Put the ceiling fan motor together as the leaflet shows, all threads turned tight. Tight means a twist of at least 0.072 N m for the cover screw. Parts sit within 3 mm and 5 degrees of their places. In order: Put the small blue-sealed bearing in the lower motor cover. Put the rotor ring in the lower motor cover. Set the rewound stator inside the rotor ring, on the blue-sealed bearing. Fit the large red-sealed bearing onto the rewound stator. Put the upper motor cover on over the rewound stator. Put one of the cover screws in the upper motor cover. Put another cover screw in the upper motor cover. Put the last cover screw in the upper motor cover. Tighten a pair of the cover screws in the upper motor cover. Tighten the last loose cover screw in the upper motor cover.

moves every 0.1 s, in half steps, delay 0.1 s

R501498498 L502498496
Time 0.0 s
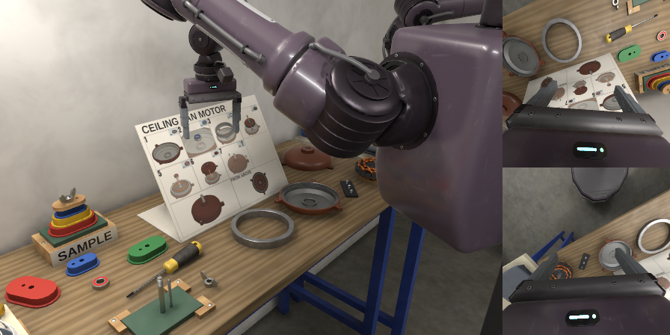C524 R586588488500600500407500462110e658504478 L477585479500600500407500462110e473502405

R501494498 L502494496
R501484498e496486503 L501484498e503488508
R502472496e496472503 L501472498e503472508
R502460496e496460503 L502460496e503462508
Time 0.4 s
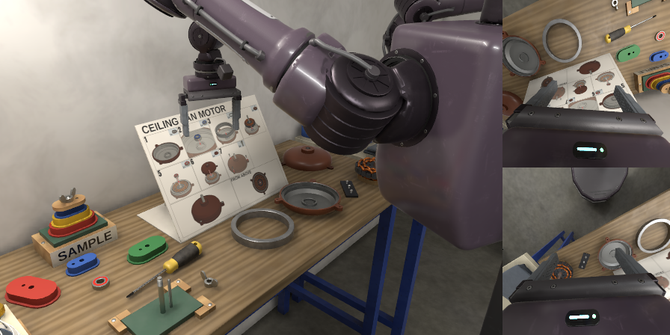C524 R586584489500600500407500462110e658501478 L477582479500600500407500462110e473499405

R502450496e497456501 L502450496e505456507
R501446498e496454500 L502446496e505456507
R501452498e496458500 L503452499e505460509
R503460499e496462503 L501458498e503462508
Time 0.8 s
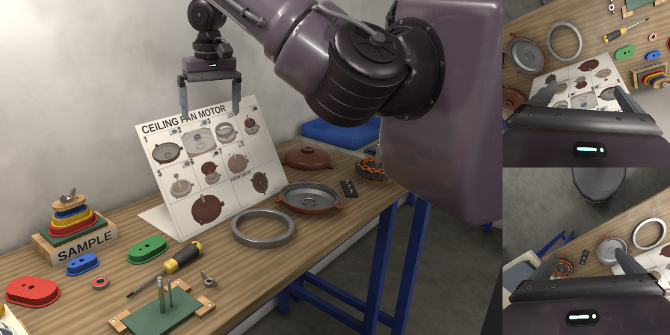C524 R586574488500600500407500462110e658493477 L477572479500600500407500462110e473491405

R503458499e496460503 L501458498e503460508
R501458498e496458503 L501458498e503460508
R501456498e495458502 L502458496e503460508
R502458496e495460502 L502458496e504460506
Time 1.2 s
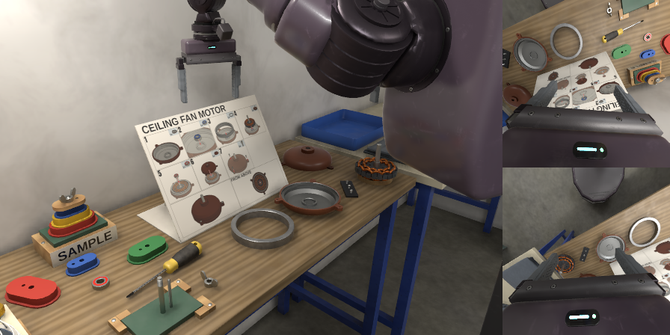C524 R586565489500600500407500462110e658484477 L477563479500600500407500462110e473482405

R502458496e495460502 L502458496e505460509
R502460496e496460503 L503458499e505460509
R501464498e496462505 L503462499e502462510
R501476498e495468506 L501474498e500470509
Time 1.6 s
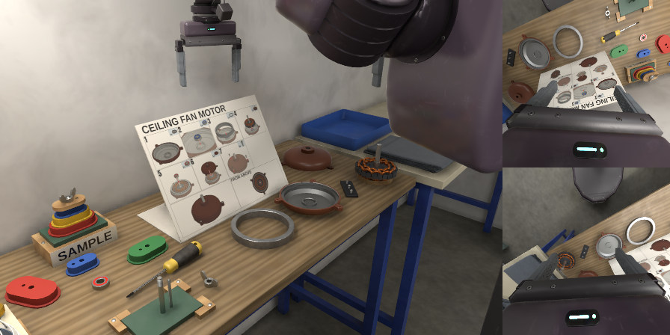C524 R586555488500600500407500462110e658473477 L478553479500600500407500462110e473471405

R501490498
hold
hold
hold
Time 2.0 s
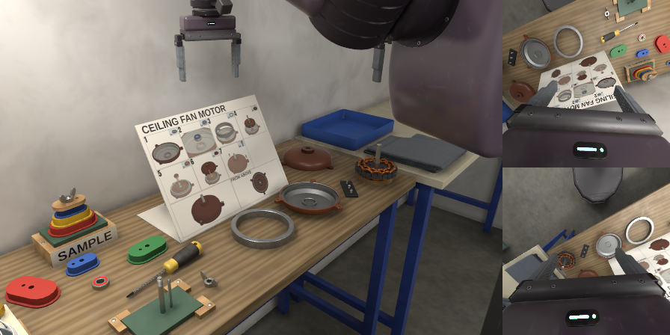C524 R586555489501600500407500462110e658471478 L477553479500600500407500462110e473469405

hold
L498476490
L492462480
L471498459
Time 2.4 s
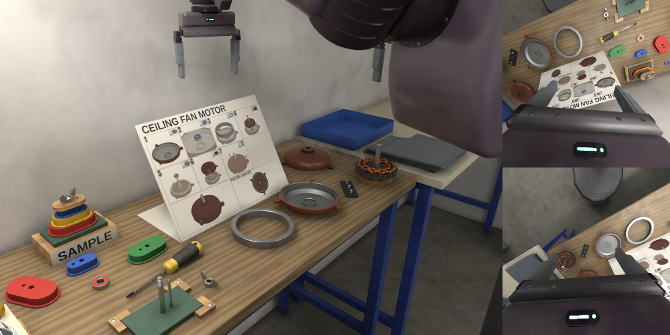C524 R586554489500600500407500462110e658471478 L476548478500600500407500462110e473468403

L450548433
L441578425e457538446
L445590431e464540451
L454598440e466552464
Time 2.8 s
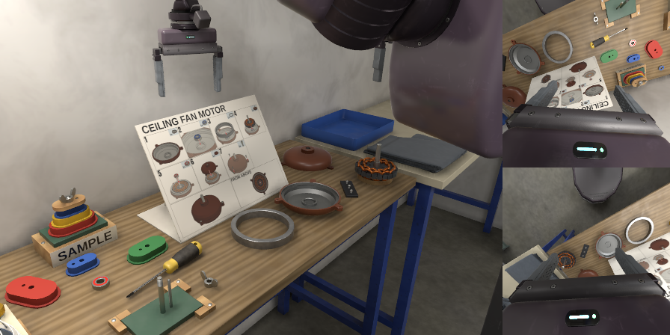C524 R586554488500600500407500462110e658471478 L465563463500600500407500462110e464475391

L461604448e467568471
L473608460e473572482
L481612471e478578494
L489610481e487568505
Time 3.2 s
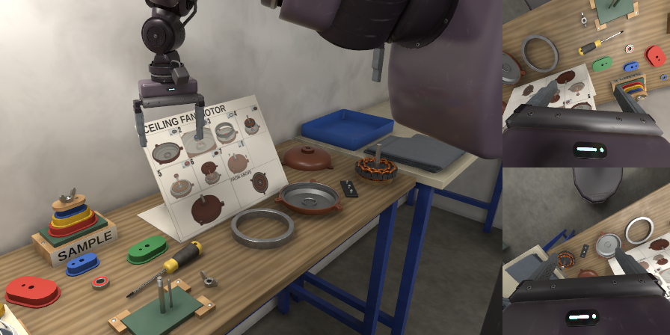C524 R586554488501600500407500462110e658471478 L458588455500600500407500463110e458491385

L494604488e493564514
L500574496e496552513
L503544499
L504520500
